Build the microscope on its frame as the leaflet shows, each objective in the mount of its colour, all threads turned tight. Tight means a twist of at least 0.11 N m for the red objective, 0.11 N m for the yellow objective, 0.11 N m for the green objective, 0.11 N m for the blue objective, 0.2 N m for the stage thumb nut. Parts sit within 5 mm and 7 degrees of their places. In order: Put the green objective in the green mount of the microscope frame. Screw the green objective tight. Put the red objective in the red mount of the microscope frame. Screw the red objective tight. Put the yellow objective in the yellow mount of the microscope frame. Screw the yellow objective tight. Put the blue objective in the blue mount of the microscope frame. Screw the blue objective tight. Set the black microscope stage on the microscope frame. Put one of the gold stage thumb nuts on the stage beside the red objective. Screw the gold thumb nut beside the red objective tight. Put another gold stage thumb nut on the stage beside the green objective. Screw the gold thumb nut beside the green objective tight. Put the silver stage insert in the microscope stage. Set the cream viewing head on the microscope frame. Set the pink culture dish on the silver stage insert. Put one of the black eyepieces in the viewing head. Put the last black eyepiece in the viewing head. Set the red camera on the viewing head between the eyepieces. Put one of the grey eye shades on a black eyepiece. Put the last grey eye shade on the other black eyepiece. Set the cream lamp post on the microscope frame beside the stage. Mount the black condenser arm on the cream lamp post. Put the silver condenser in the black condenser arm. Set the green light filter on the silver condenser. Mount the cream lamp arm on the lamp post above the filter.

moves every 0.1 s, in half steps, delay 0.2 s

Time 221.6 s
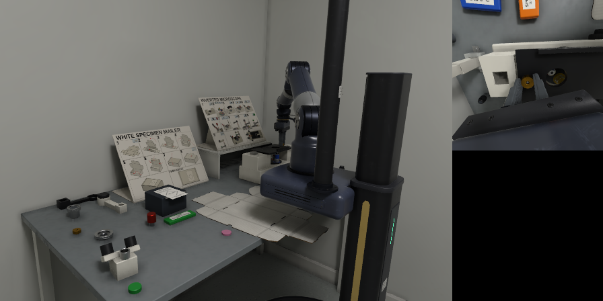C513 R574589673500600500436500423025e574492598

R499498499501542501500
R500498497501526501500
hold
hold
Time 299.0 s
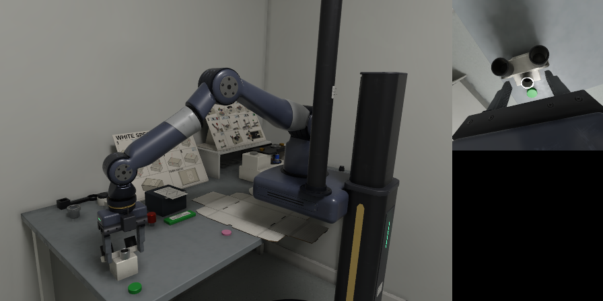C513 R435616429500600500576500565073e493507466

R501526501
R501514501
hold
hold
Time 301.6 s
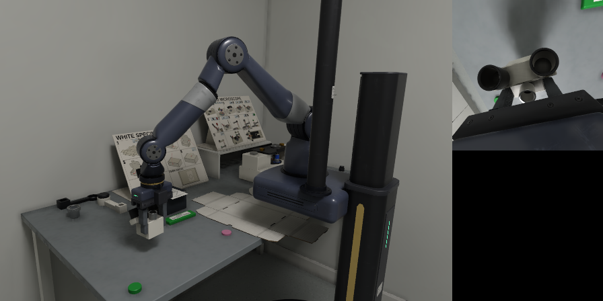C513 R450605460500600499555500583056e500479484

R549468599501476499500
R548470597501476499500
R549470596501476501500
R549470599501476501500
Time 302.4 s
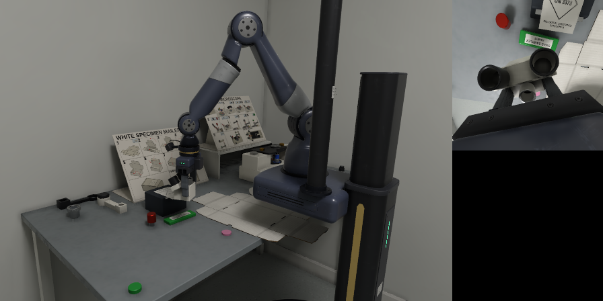C513 R470593502500600500522500598056e514460508

R549472599501476501500
R549474599501476501500
R549474599503476500500
R548474597501476499500
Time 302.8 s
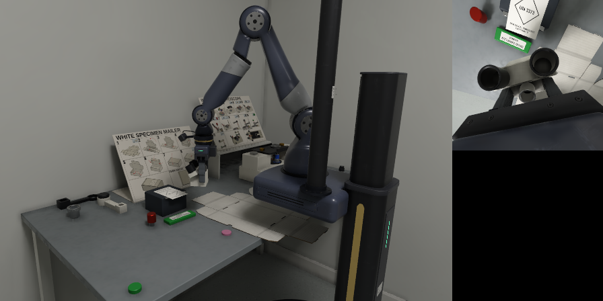C513 R481588523500600499503501600056e523455519

R548474600500476500500
R549474601500476500500
R549476601501476501500
R549476601503476500500
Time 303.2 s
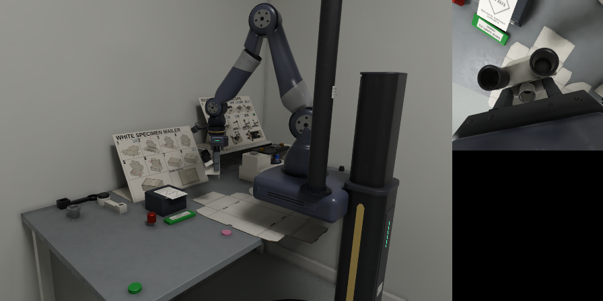C513 R491583544500600499485501599056e533452528

R548476600501476499500
R546476598500476500500
R549478601500476500500
R548480600501476501500
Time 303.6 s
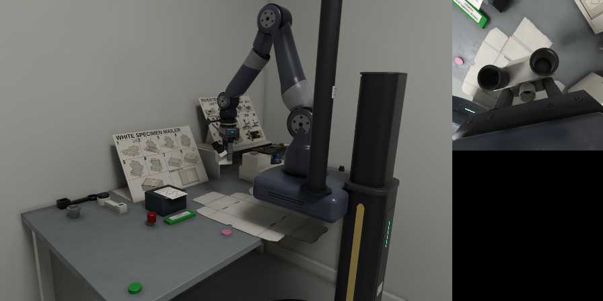C513 R501579566500600500467501595056e540451536

R549480601501476501500
R548480600501476499500
R549480601501476499500
R546482601500476500500
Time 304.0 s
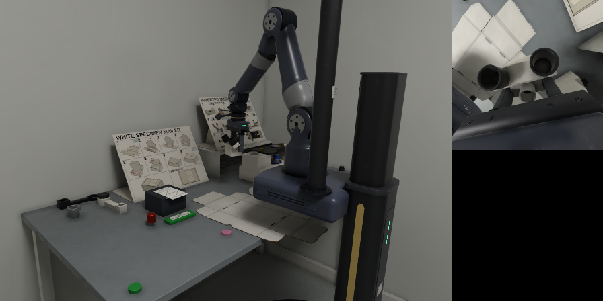C513 R512575587500600500451500587056e545452544

R548484603500476500500
R548488600500476500500
R548492597501478501500
R543500586501482501500
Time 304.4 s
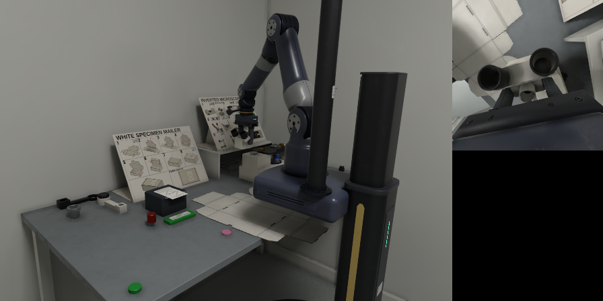C513 R522572609500600500435501576056e549456554

R532506565500486500500
R518506540500492500500
R508506517
hold
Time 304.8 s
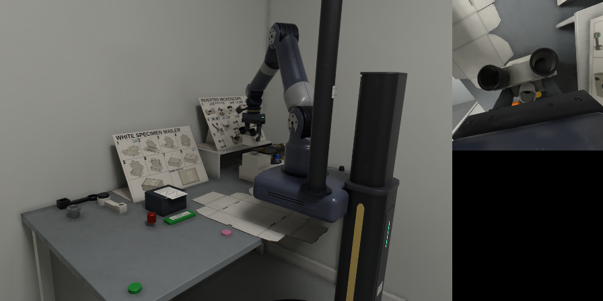C513 R530573626500600500426500567056e551462564

hold
hold
hold
R500496497
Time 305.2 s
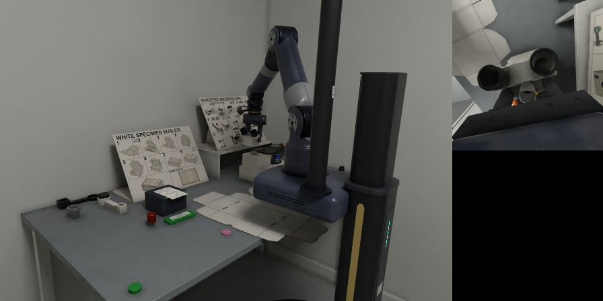C513 R531574627500600500426500567056e551462564

R500496494
hold
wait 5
R511510509
R520522519
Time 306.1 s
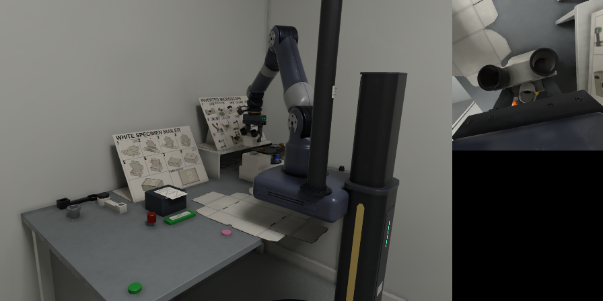C513 R531574627500600500426500567056e551462564

R519530518
R510528508
R504522502
R501514499
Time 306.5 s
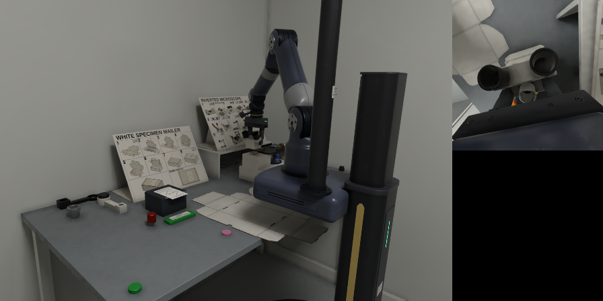C513 R534580630500600500426500567056e551466569

R501512499
R500514497
R500514497
R500512497
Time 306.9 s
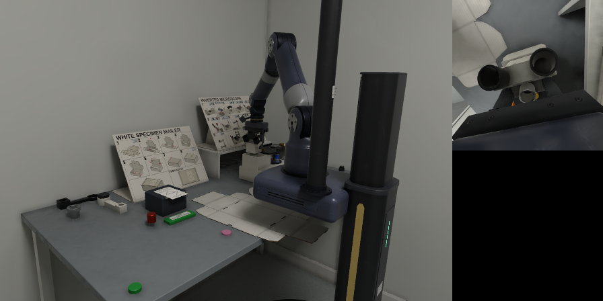C513 R534585630500600500426500567056e551468571

hold
R500498497
hold
hold
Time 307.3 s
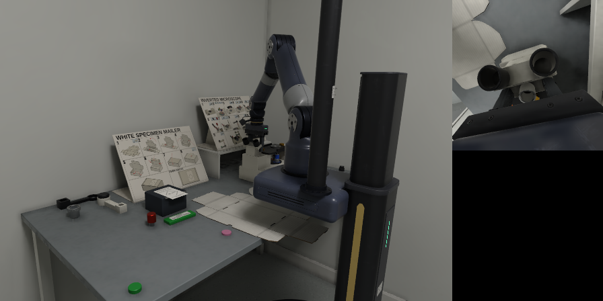C513 R534587630500600500426500567056e550469572

R501502499500500500510
R501502499500500500508
hold
hold
hold
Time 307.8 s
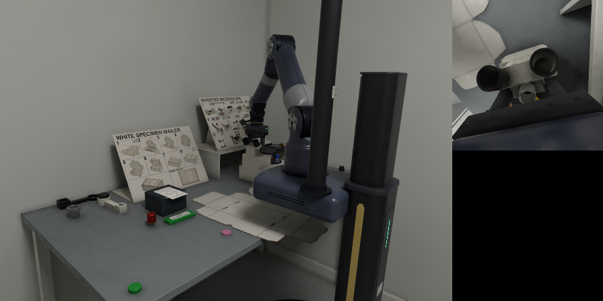C513 R534587630500600500426500567064e550469572

hold
R499472499
R499442499
R501418499
R502408496500500500497
R494416481
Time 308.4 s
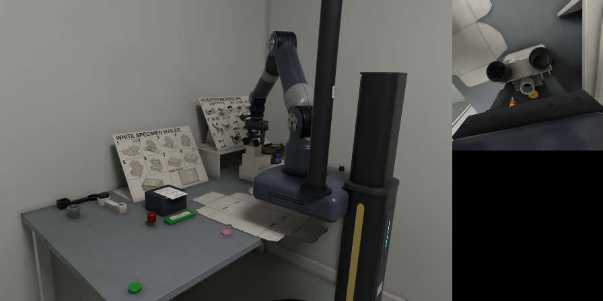C513 R534577630500600500426500567064e552464567

R483434461500500500497
R473458435
R467478414500500500497
R462494402
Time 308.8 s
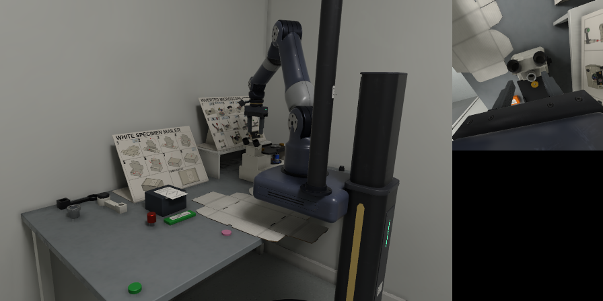C513 R530562622500600500426500567058e553456556

R461504400499500501497
R461512400
R461516403
R461520403
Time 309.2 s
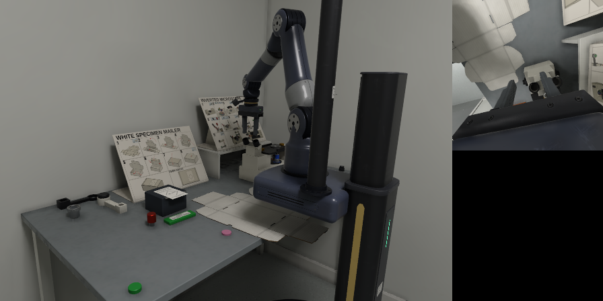C513 R522563601500600500426500567052e552450543

R462522405
R461522403
R462524405
R462526405
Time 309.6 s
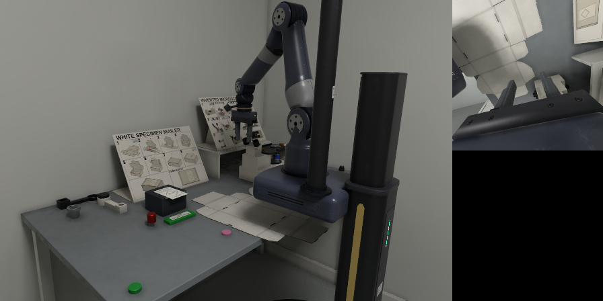C513 R514568580500600500426500567052e550448534

R462528405
R461530406
R460530409
R462532408
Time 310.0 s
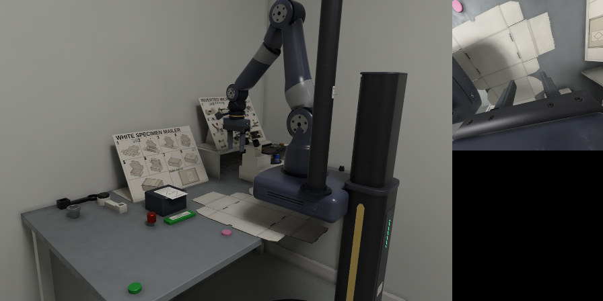C513 R505574559500600500426500567052e546447528

R463532409
R463532412
R466528418
R473524435
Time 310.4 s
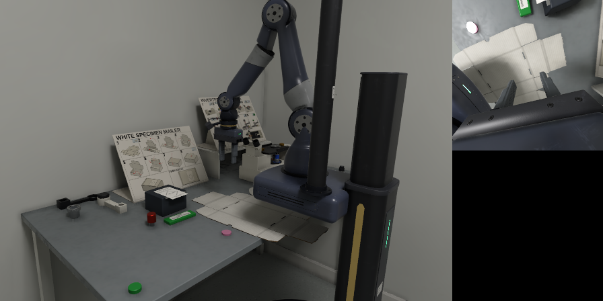C513 R497581539500600500426500567052e538449523

R482516457
R490508480
hold
hold
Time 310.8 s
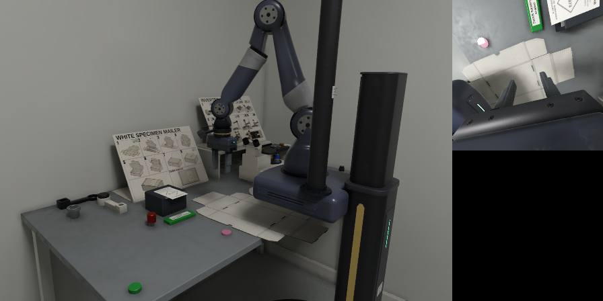C513 R493585529500600500426500567052e532451520

hold
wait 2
R503500503
hold
hold
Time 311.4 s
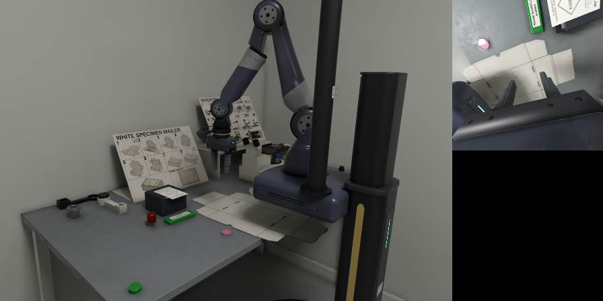C513 R493585529500600500426500567052e532451520

hold
B500497500
B501487500
B501472500
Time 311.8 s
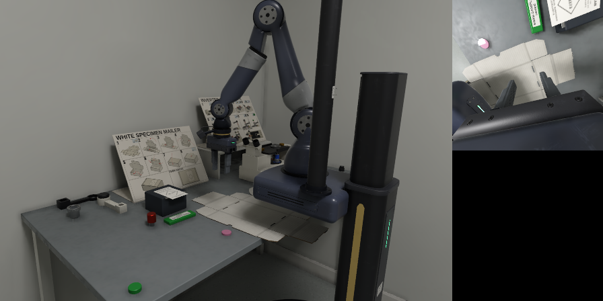C513 R493585529500600500426500567052e532451521

B502458500
B503448500
B503443500
B503441500
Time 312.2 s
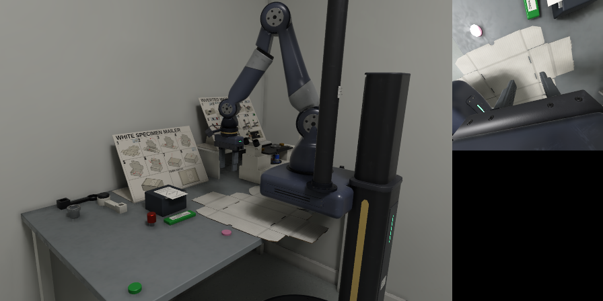C513 R504585542500600500426500567052e542451534

B502443500
B502450500
B502458500
B502472500
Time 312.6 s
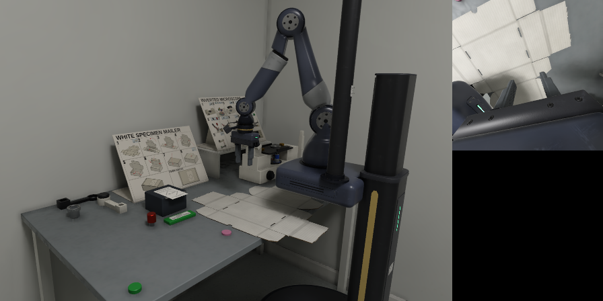C513 R520585561500600500426500567052e558451552

B501486500
B506497500
B519501500
B535501500
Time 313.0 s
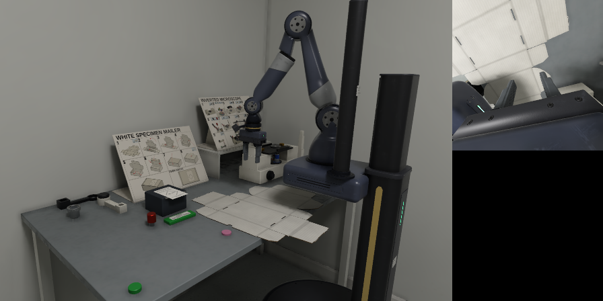C513 R524585568499600500426500567052e562451559

B547500500
B551499500
B549499500
B539500500
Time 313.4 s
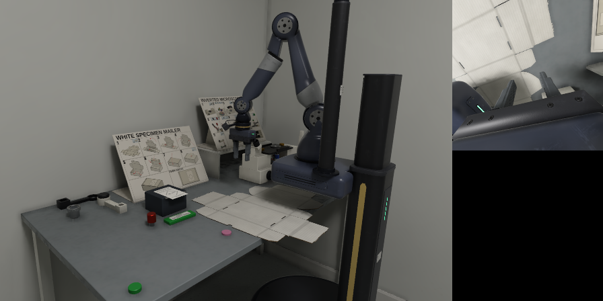C513 R510585580500600500426500567052e549451571

B524500500
hold
hold
hold
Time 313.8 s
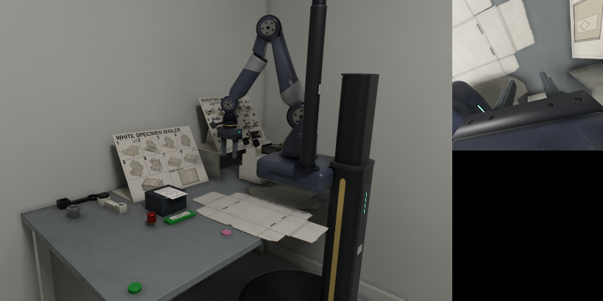C513 R502585588500600500426500567052e540451578

hold
hold
hold
hold
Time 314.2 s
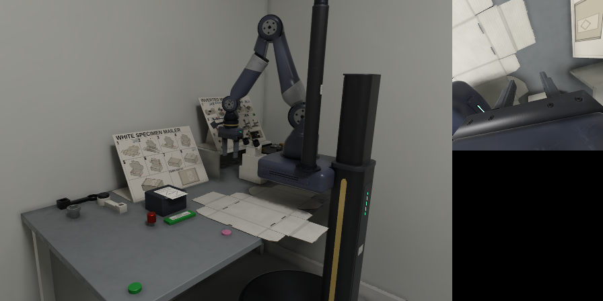C513 R502585587500600500426500567052e541451578

R501502475
R500506446
R498512421
R497514408
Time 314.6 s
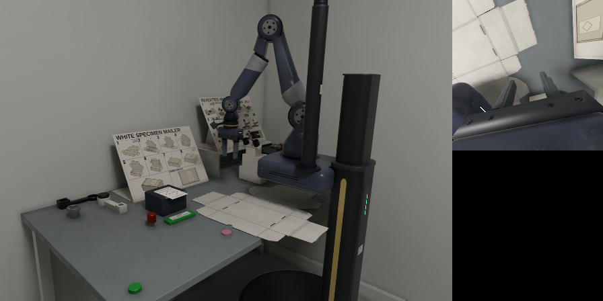C513 R502585582500600500426500567052e540451576

R499514398
R499516398
R498518397
R498516397
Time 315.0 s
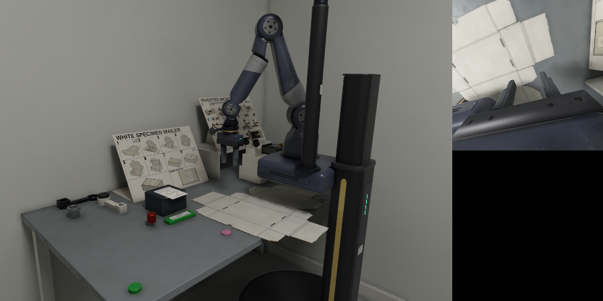C513 R502589561500600501426500568052e536453565

R498516397
R499518398
R498520399
R498520399
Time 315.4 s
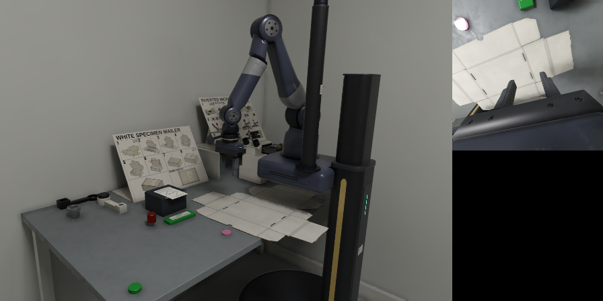C513 R501593538500600501426499567052e532456551

R496522398
R496524398
R498526399
R499528401
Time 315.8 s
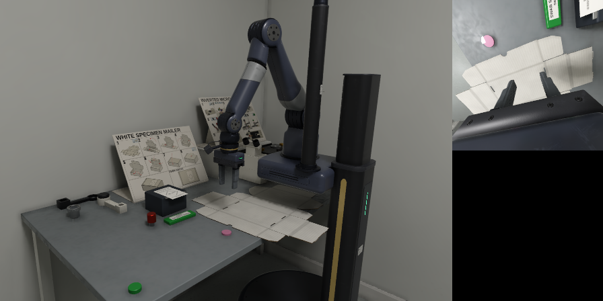C513 R501598516500600501426500567052e530462537

R498532402
R497534408
R498538423
R499538442
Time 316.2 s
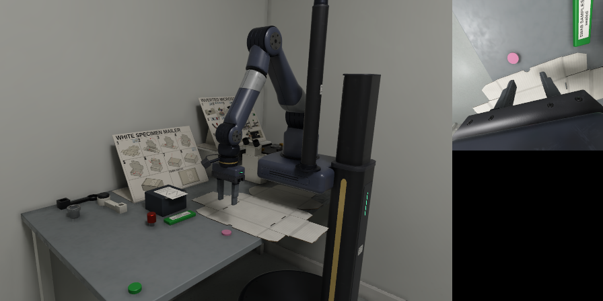C513 R500605495500600501426500567052e529471523

R500528470
R501518489
hold
hold
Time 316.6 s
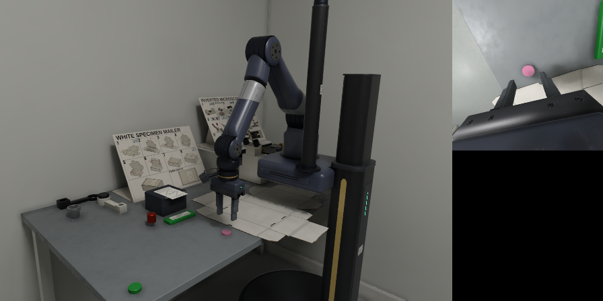C513 R500612486500600500426500567052e527478517

hold
hold
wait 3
R501520504
R501538507
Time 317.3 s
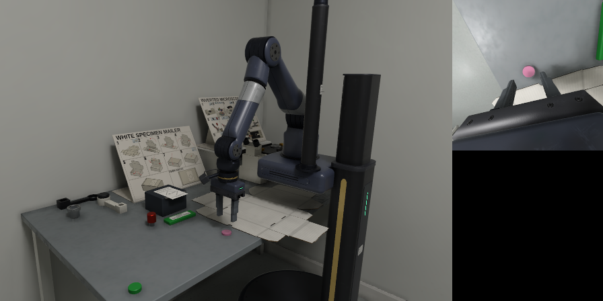C513 R500612486500600500426500567052e527478517

R501544507
R501540504
R501532501
R501524501
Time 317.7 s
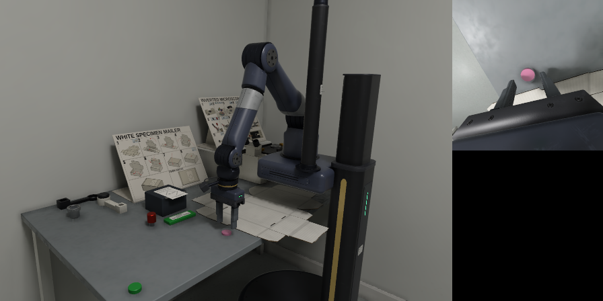C513 R500621487500600500426500567052e524484513

R501514501
hold
hold
R501498501500498500497
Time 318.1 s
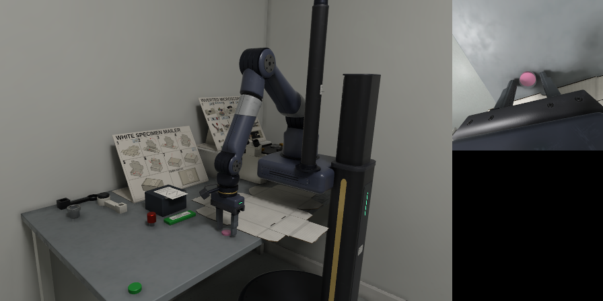C513 R500624487500600500426500567052e522487512

hold
R501498501500500500500
R500498503500502500497
hold
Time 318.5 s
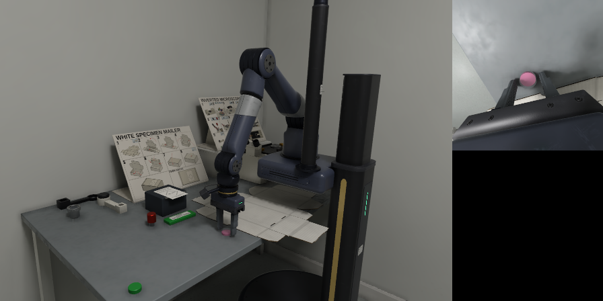C513 R500624487500600500426500567049e523487512

R501500501500500500497
hold
R501498501500500500497
hold
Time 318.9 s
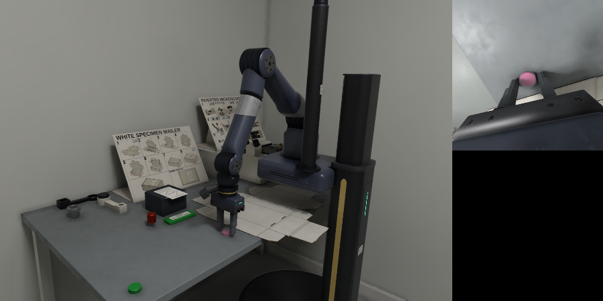C513 R500624487500600500426500567043e523487512

R501498501500500500497
R501500501
R501500501500500500497
hold
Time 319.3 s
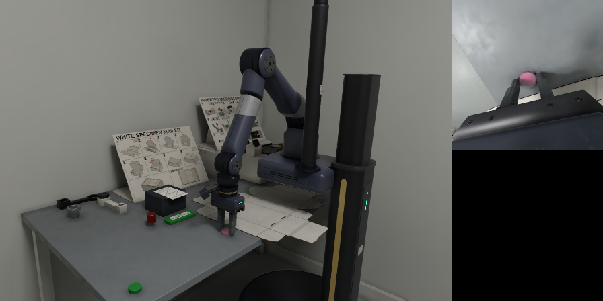C513 R501624487500600500426500567037e523487512

R500498503500500500497
hold
hold
hold
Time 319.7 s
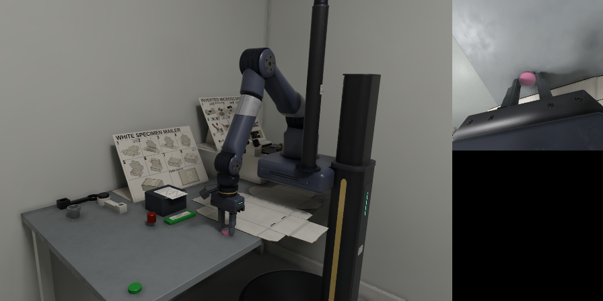C513 R500624487500600500426500567034e523487512

hold
R500472503
R500442508
R499420528
R498414551
R498416569
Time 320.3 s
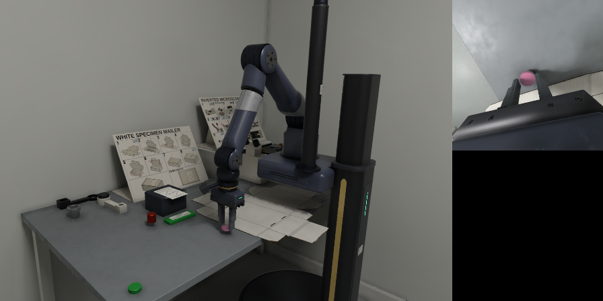C513 R500616489500600500426500567034e526479517

R500426581
R503432589
R507438594
R510442594
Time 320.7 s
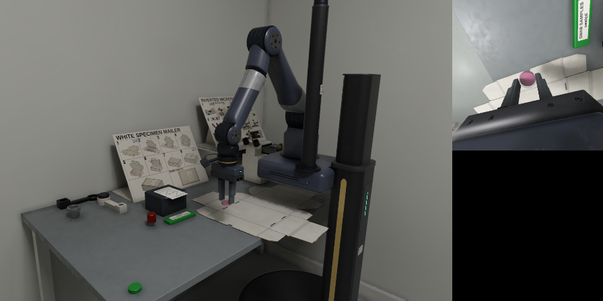C513 R500599504500600500426500567034e531464533

R512446597
R514450598
R515454600
R519456601
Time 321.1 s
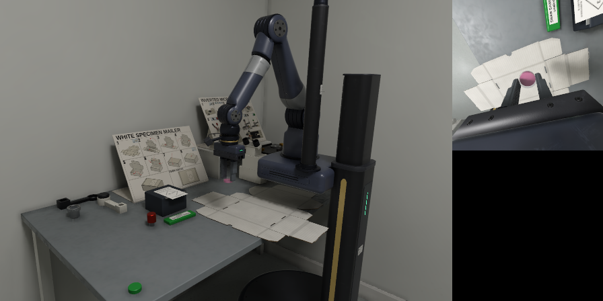C513 R502586524500600500426500567034e539453549

R522458602
R525460602
R526462603
R529464603
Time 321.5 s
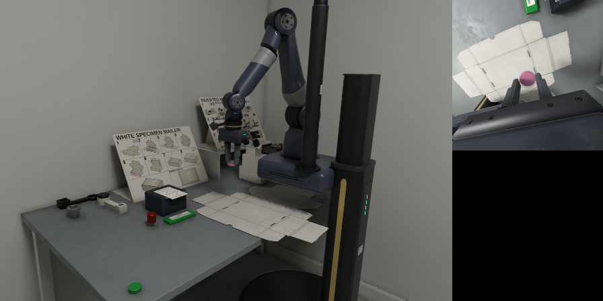C513 R505577546500600500426500567034e551447562

R529466600
R532468601
R536470602
R538472601
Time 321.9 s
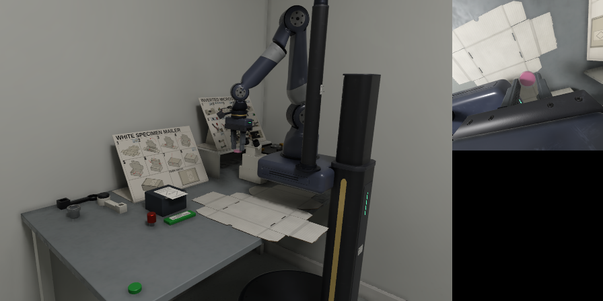C513 R511569568500600499426500567034e566444570

R538474601
R541476601
R543478601
R546480601
